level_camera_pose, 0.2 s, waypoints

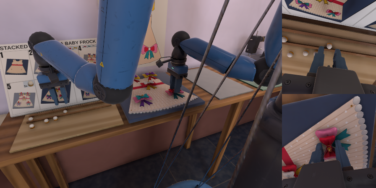R 163 347 654, 0 100 0, 36 0 -93, 29. L -325 328 520, 1 100 0, 93 -1 36, 24. Base. Camera 389, 0 50 87, 100 1 0
R541587413500600500536500407029 L419582380501600500593499536024 B500500500

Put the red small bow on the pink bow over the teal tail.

R541587413500600500536500407034
